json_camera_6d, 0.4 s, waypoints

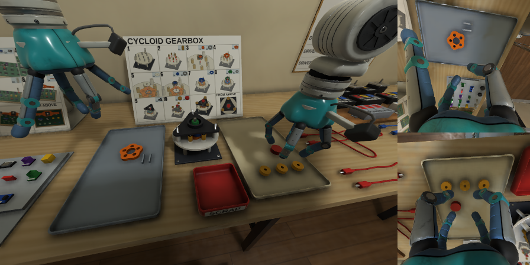R 206 30 309, -1 79 62, -78 -39 49, 52, tips 0 -33 123, 32 0 123, 0 32 123, -32 0 123. L -215 -44 259, 0 79 61, 88 29 -37, 22, tips 0 18 123, 92 0 112, 0 -18 123, -91 0 113. Base. Head -10 38. Camera 286, 0 -79 -62
{"right": {"position": [0.206, 0.030, 0.309], "rotation": [-0.624, 0.480, -0.616, -0.781, -0.391, 0.487], "gripper": 0.052, "thumb": [0.000, -0.033, 0.123], "index": [0.032, 0.000, 0.123], "middle": [0.000, 0.032, 0.123], "ring": [-0.032, 0.000, 0.123]}, "left": {"position": [-0.215, -0.044, 0.259], "rotation": [0.466, -0.541, 0.700, 0.885, 0.288, -0.367], "gripper": 0.022, "thumb": [0.000, 0.018, 0.123], "index": [0.092, 0.000, 0.112], "middle": [0.000, -0.018, 0.123], "ring": [-0.091, 0.000, 0.113]}, "base": [0.000, 0.000, 0.000], "head": [-0.176, 0.664]}

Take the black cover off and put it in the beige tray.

{"right": {"position": [0.070, -0.043, 0.310], "rotation": [-0.598, 0.498, -0.628, -0.802, -0.375, 0.466], "gripper": 0.053, "thumb": [0.000, -0.034, 0.123], "index": [0.033, 0.000, 0.123], "middle": [0.000, 0.033, 0.123], "ring": [-0.033, 0.000, 0.123]}, "left": {"position": [-0.215, -0.044, 0.259], "rotation": [0.466, -0.541, 0.700, 0.885, 0.288, -0.367], "gripper": 0.022, "thumb": [0.000, 0.018, 0.123], "index": [0.096, 0.000, 0.108], "middle": [0.000, -0.017, 0.123], "ring": [-0.095, 0.000, 0.109]}, "base": [0.000, 0.000, 0.000], "head": [-0.176, 0.664]}
